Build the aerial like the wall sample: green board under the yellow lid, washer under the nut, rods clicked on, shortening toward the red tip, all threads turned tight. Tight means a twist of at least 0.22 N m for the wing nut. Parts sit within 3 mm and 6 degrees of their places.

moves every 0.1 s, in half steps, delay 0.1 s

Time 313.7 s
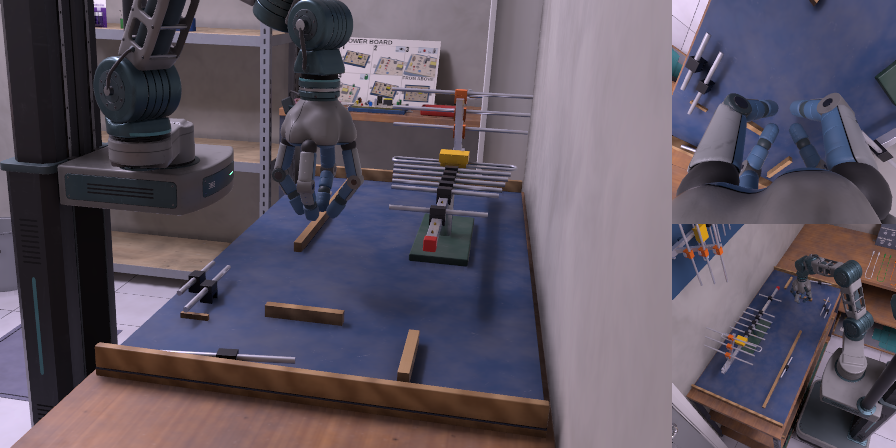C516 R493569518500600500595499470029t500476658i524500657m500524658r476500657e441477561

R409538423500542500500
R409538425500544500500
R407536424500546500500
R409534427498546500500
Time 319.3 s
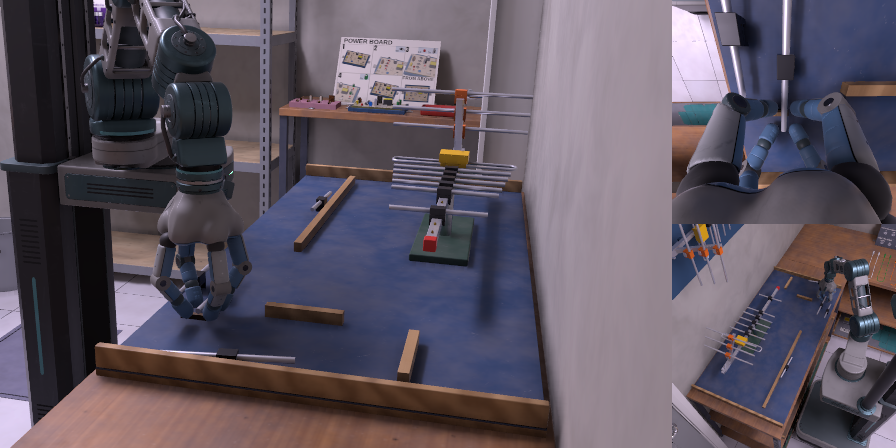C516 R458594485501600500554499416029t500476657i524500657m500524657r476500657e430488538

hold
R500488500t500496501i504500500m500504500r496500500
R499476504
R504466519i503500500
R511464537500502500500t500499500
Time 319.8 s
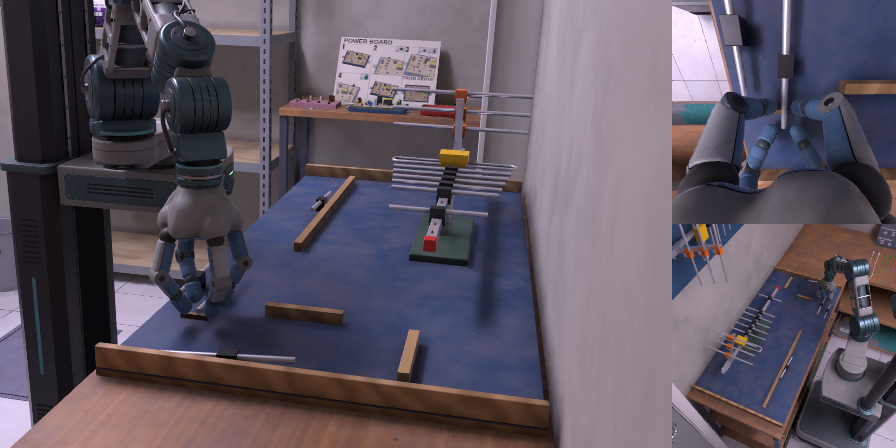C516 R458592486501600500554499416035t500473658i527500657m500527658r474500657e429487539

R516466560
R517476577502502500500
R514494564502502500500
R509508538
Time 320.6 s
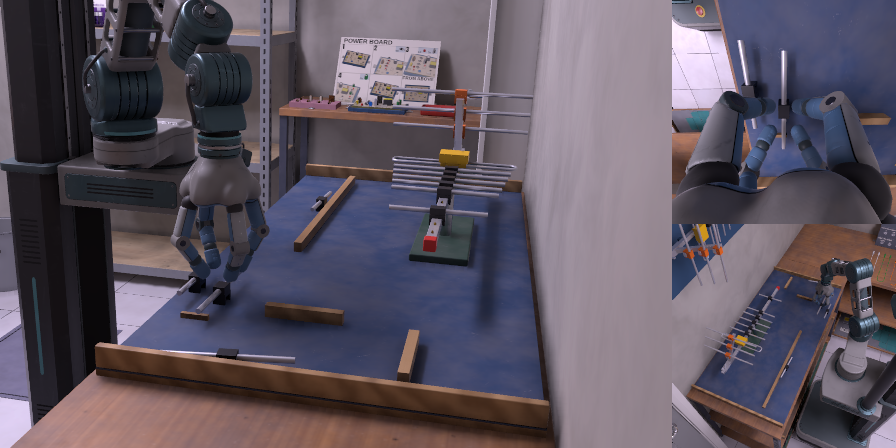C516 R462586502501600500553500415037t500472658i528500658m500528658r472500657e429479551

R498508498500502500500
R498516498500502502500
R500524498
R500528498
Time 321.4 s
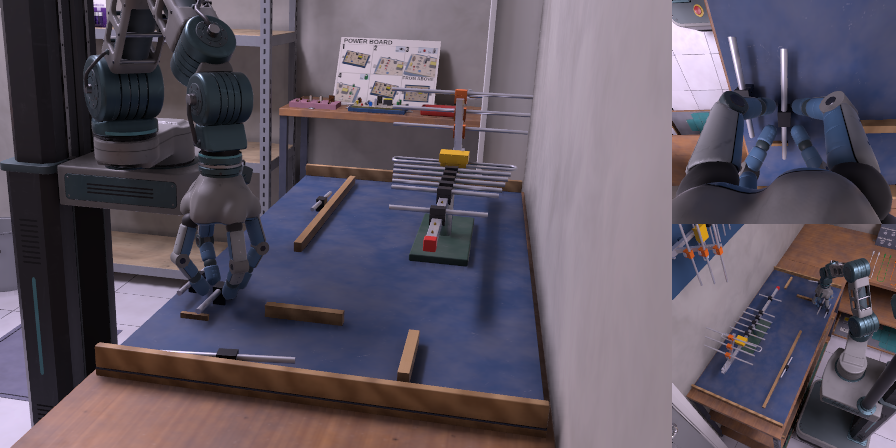C516 R462593502500600500552500415037t500472658i528500658m500528658r472500657e431481548

Rt500505500i495500500m500495500r504500500
hold
Rt500505500i495500500m500495500r504500500
Rt500505500i495500500m500495500r504500500
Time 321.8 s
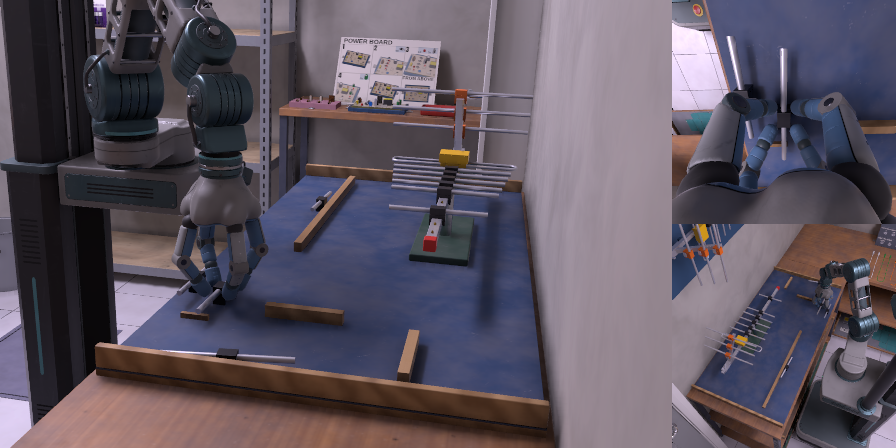C516 R462593502500600500552500415028t500477658i524500658m500524658r476500657e431481548

Rt500503500i495500500m500495500r504500500
Rt500502499i498500499m500498499r501500500
Rt500504498i494500497m500494497r505500498
Rt500508496i489500494m500489494r510500495
Rt500509496i487500494m500487494r512500494
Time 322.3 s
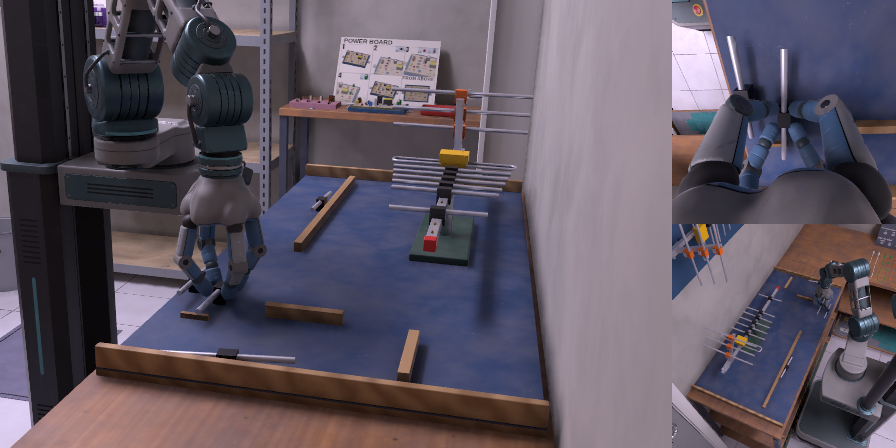C516 R462593502500600500552500415025t500478658i522500658m500522658r477500657e431481548

hold
hold
R500492502
R505482505500498500500e490498508
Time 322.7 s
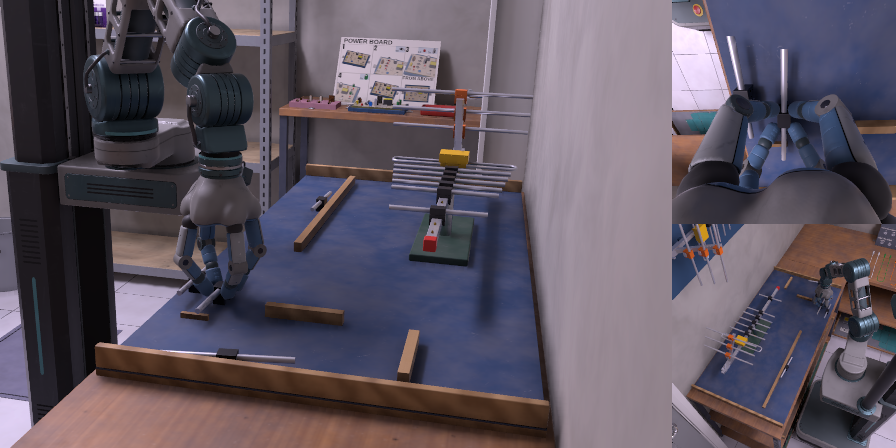C516 R462593502500600500552500415024t500479657i521500657m500522657r478500657e431481548

R520472512500488500500
R535466521500478500500
R559458532500466500500
R573450541500456500500
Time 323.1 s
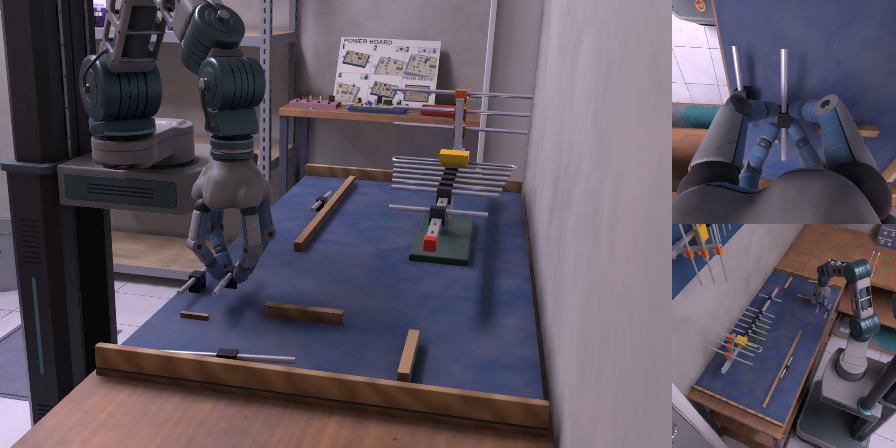C516 R467586505500600500561500421024t500479657i521500657m500522657r478500657e431480551

R582444549500450500500
R583444553502450500500
R585446554502450500500
R587448556500450500500
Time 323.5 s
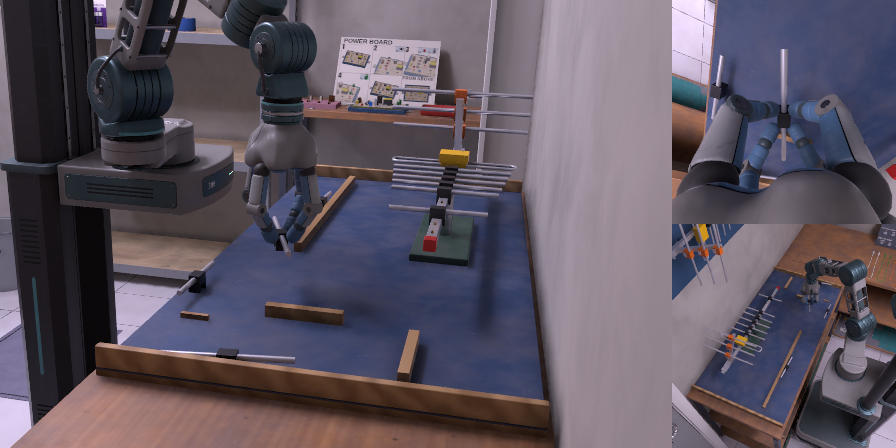C516 R484575516500600500585500448024t500479657i521500657m500522657r478500657e436477558

R589450557500452500500
R588454558500454500500
R593462557500452500500
R595468556500450500500
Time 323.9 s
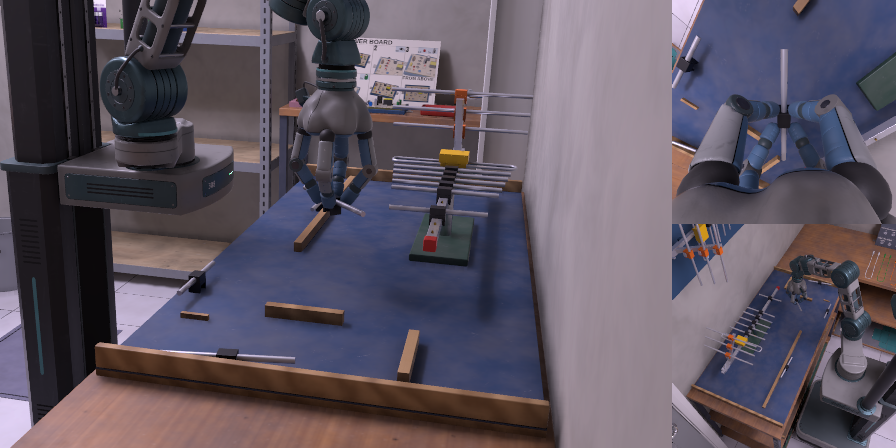C516 R503564528500600500598500481024t500479657i521500657m500522657r478500657e444476563

R600478553502450500500
R601488547502450500500
R604498541500448500500
R602504539500448500500
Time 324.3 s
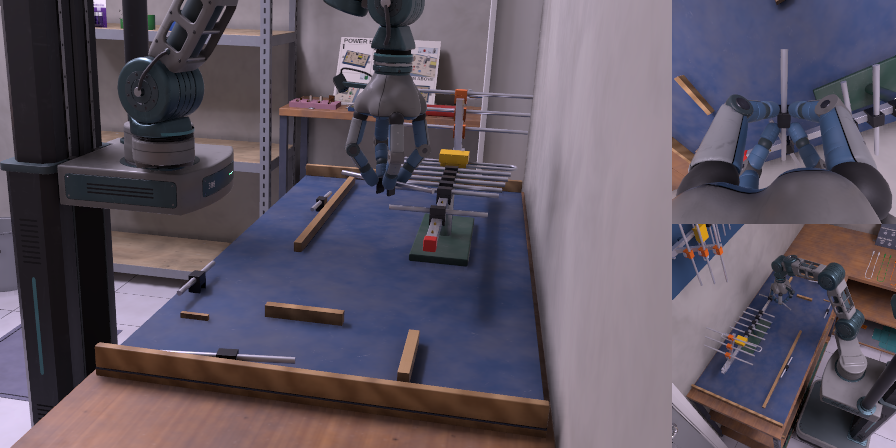C516 R525560539499600500598501519024t500479657i521500657m500522657r478500657e458479566

R593510533500454500500e574540509
R579514524498462498500e562540506
R554514515498472498500
R531510510500484498500
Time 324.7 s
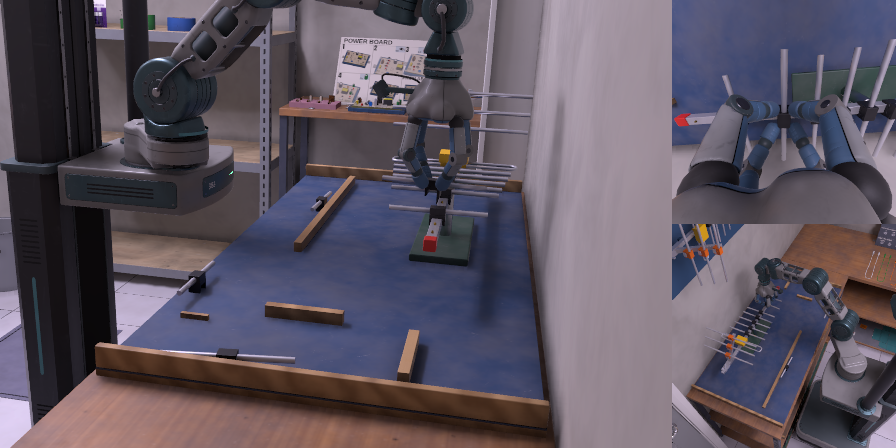C516 R544563545499600500586501551024t500479657i521500657m500522657r478500657e477489568

R513506505500494498500
hold
hold
hold
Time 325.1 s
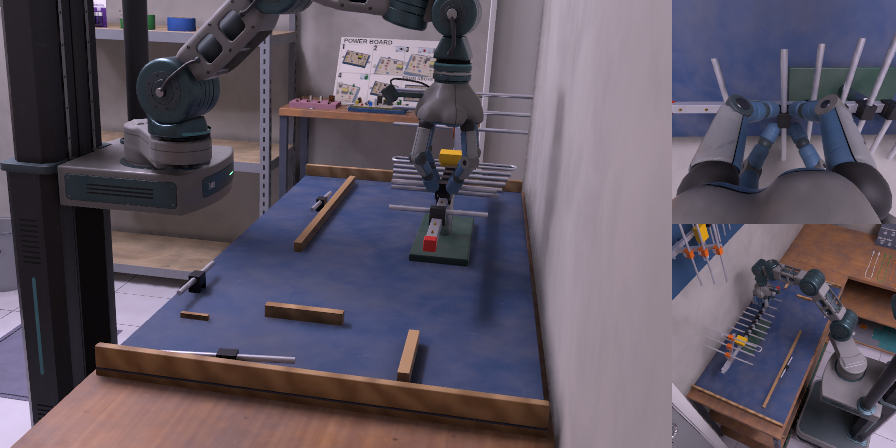C516 R546563546500600500585500553024t500479657i521500657m500522657r478500657e478489568

R500502500
R500506502
R500510502500498500500
R500510502
R500512500
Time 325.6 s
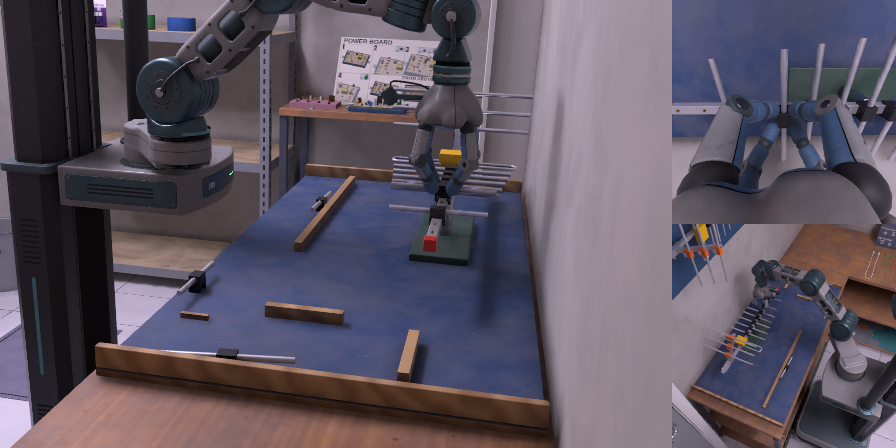C516 R546565546500600500584500554024t500479657i521500657m500522657r478500657e478489568

R500512500
R500512500
R498510500
R498510500
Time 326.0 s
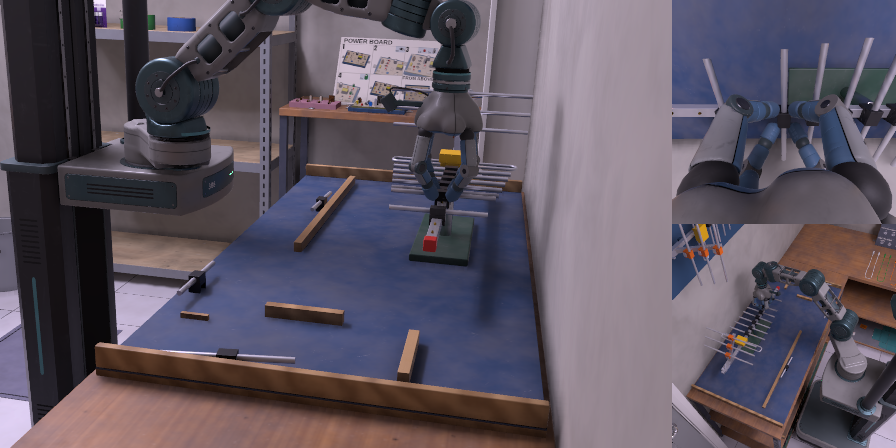C516 R546568546500600500584500554024t500479657i521500657m500522657r478500657e478490568

R500512500
R500514500
R500518500
R500522500
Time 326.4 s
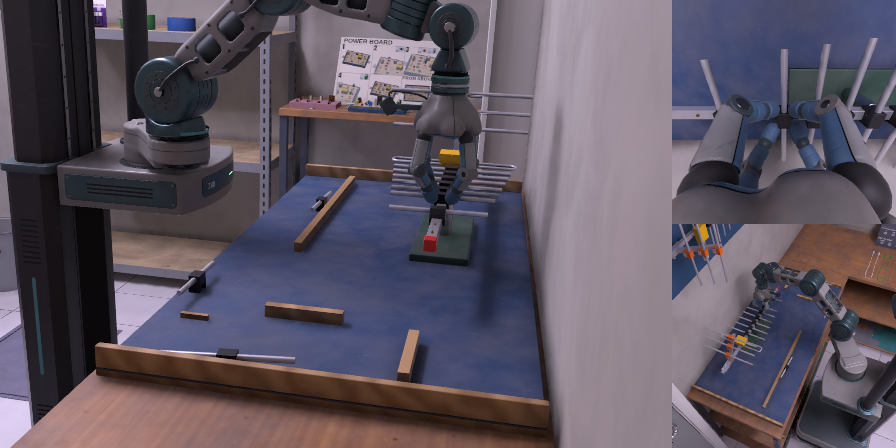C516 R546568546501600500584500554024t500479657i521500657m500521657r478500656e478490568

R500524500
hold
hold
hold
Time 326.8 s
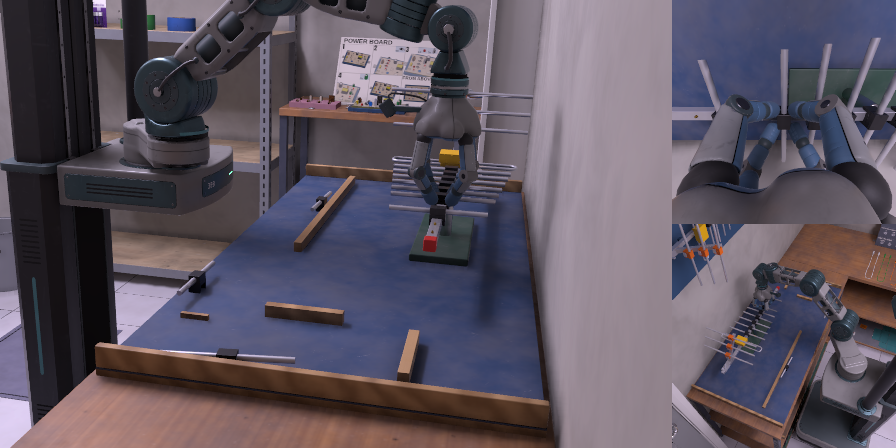C516 R546569546501600500584499554023t500479657i521500657m500521657r478500656e478490568

R500510500t500504498i493500497m500493497r506500497
R500502500t500501500i499500500m500499500r501500500
R500500500t500498500i502500500m500502500r498500500
Rt500496500i504500500m500504500r496500500
Rt500491500i509500500m500509500r491500500
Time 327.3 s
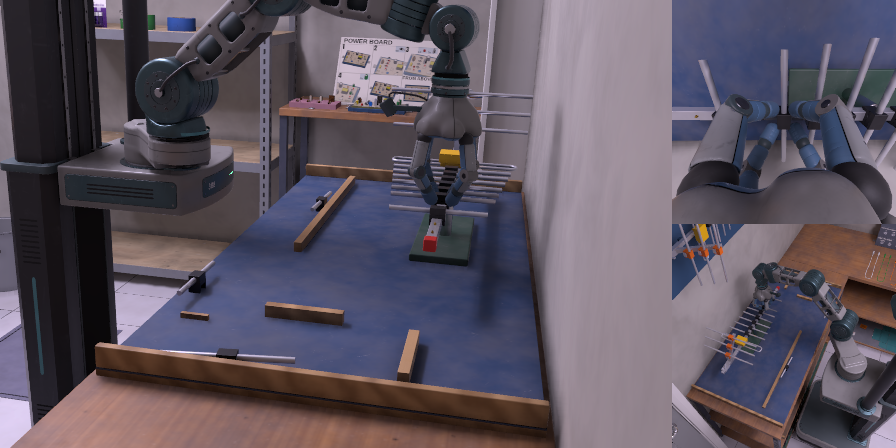C516 R546569546500600500584500554026t500478657i522500657m500523658r477500657e478490568

Rt500491500i509500500m500509500r491500500
Rt500494500m500506500r495500501
R500498500t500496500i504500500m500504500r497500501
R500488500t500498500
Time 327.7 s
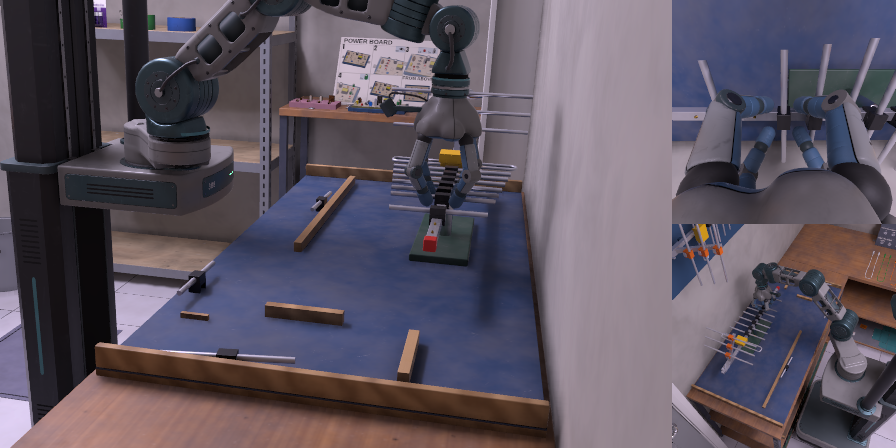C516 R546569546500600500584500554044t500468657i531500657m500532658r468500657e479490568

R498476498i502500500
R490466488r499500500
R479464473500498500500
R458468447500496500500
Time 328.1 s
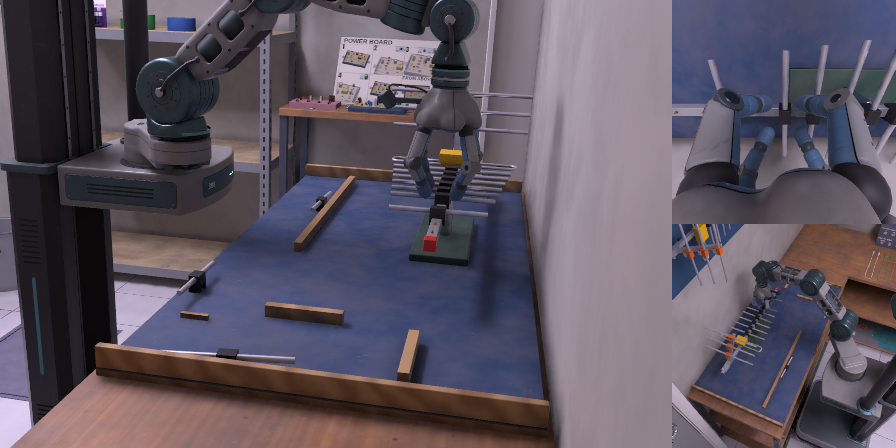C516 R545564544500600500584500554048t500466657i534500657m500534658r467500658e476488567

R440476423500494500500
R429486408500494500500
R426498403500494500500
R424510403500494500500
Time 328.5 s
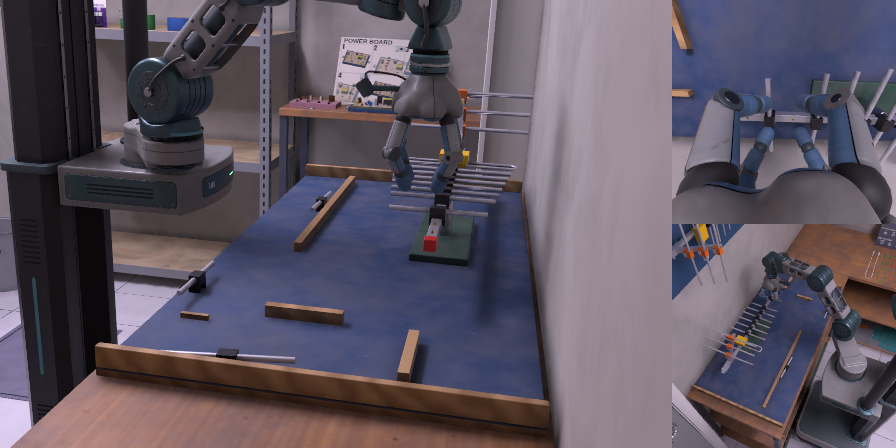C516 R534559530500600500582500557048t500466657i534500657m500534658r466500658e469486562

R422520401e456510453
R424528403500496502500e460516453
R425536405500496502500e464518456
R427540408498496500500e466520454
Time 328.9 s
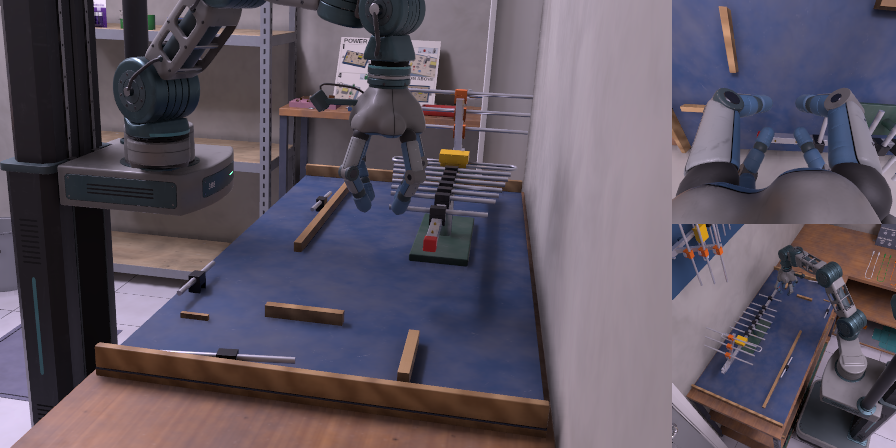C516 R515564507500600500579500561048t500466657i534500657m500534658r466500658e458489550

R425542407498496500500
R423544407
R427544408500498500500
R426542410500496500500
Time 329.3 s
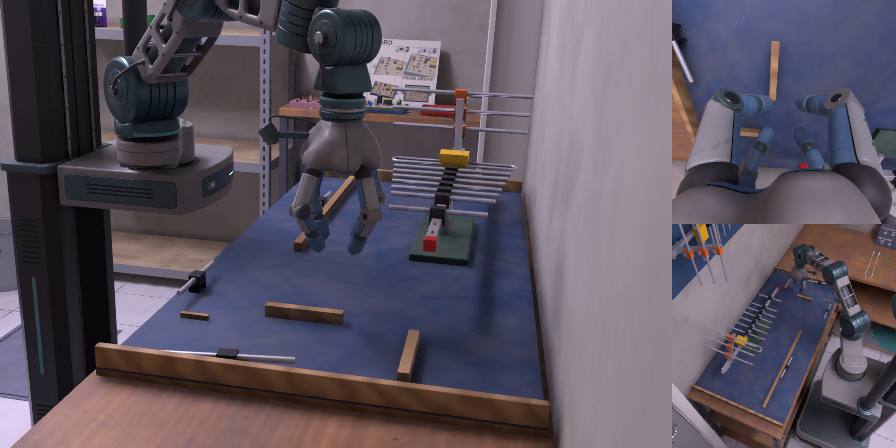C516 R499573487500600500578500563048t500466657i534500657m500534658r466500658e452495539

R425538407498496500500
R423534407498496500500
R423530407498496500500
R431526417
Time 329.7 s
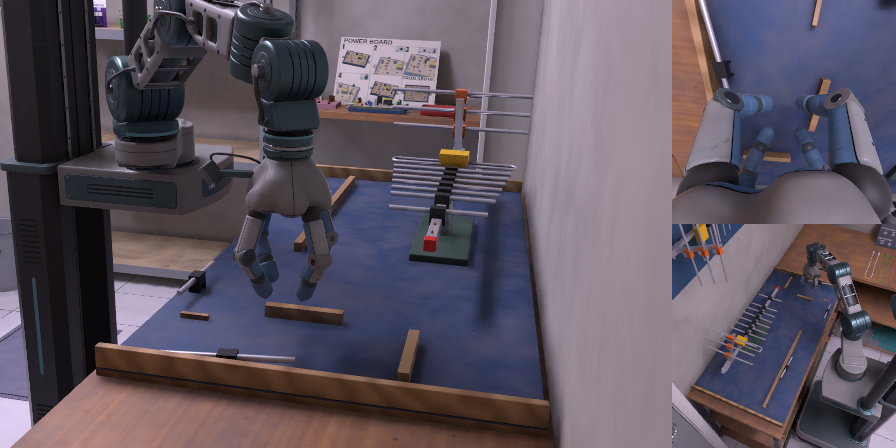C516 R485580470500600501576499565048t500466657i534500657m500534658r466500658e448502530

R443522429498498500500
R461518451
R477514471
R492506488
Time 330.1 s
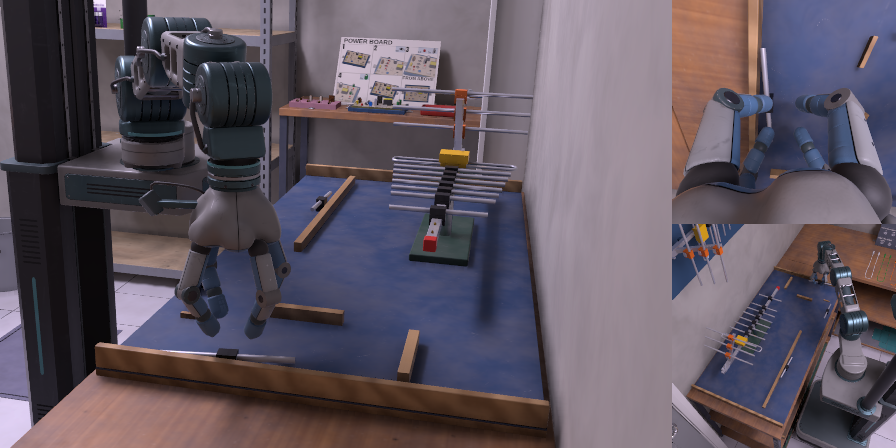C516 R472585455501600500575499566048t500466657i534500657m500534658r466500658e444515521

R499502496
hold
hold
R506500501489498502500t500506500i494500500m500494500r506500500
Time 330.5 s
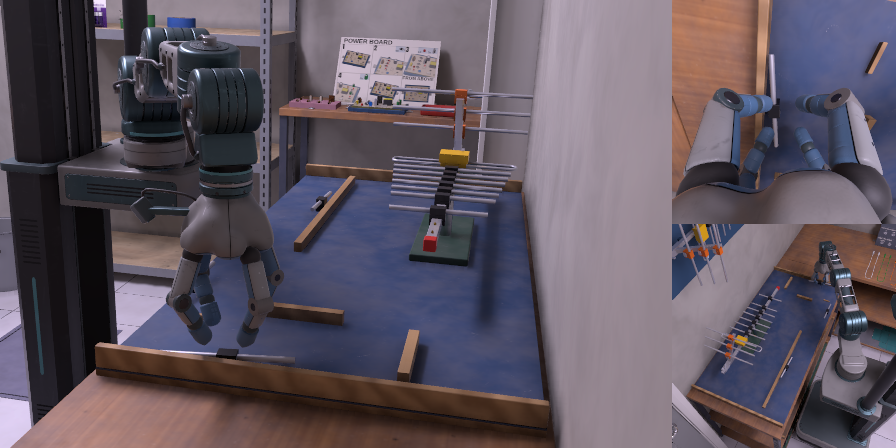C516 R471586453500600500575500566048t500466657i534500657m500534658r466500658e445518521

R509502504479498502500t500512500i488500500m500488500r512500500
R509500508475500501500t500512500i488500500m500488500r512500500e485442534
R507502505475500501500t500502499i497500499m500496499r504500499e487456532
R509504504475500501500t500504498i493500497m500493497r507500497
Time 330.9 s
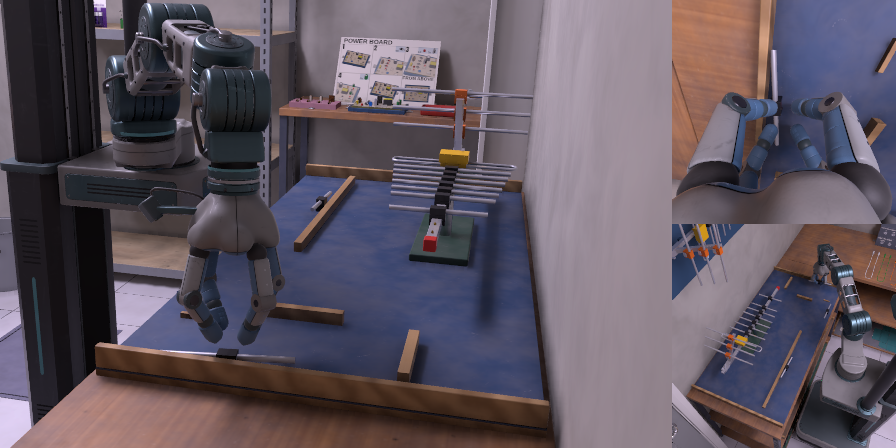C516 R473587454500599486575509566026t500478657i523500658m500523658r477500658e442506527

R511504506475500501500t500502500i498500499m500497499r503500499
R511502506477500502500t500505499i494500498m500494498r506500498
R507504504477500502500i496500499
R509504504475500503500
